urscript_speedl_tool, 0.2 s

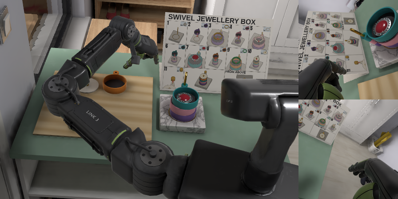R 500 631 771, 0 100 0, 30 0 95, 96, tips 15 -12 123, 21 106 124, 4 106 125, -13 107 122, -28 104 102. L 29 779 1107, -17 93 34, -93 -3 -37, 71, tips 15 12 123, 15 -104 124, 6 -43 74, -10 -40 66, -21 -39 59. Base. Camera 951, 4 65 76, 100 -7 0

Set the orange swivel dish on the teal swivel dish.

speedl(in_tool([0.000, 0.000, 0.000, 0.00, 0.00, 0.00]), a=5) # right
rq_move(0) # right
set_thumb([0.000, 0.000, 0.000]) # right
set_index([0.000, 0.000, 0.000]) # right
set_middle([0.000, 0.000, 0.000]) # right
set_ring([0.000, 0.000, 0.000]) # right
set_little([0.000, 0.000, 0.000]) # right
speedl(in_tool([-0.082, 0.080, 0.098, -0.16, 0.41, -0.59]), a=5) # left
rq_move(67) # left
set_thumb([0.000, 0.000, 0.000]) # left
set_index([0.000, 0.000, 0.000]) # left
set_middle([0.000, 0.000, 0.000]) # left
set_ring([0.000, 0.000, 0.000]) # left
set_little([0.000, 0.000, 0.000]) # left
set_base([0.000, 0.000, 0.00])
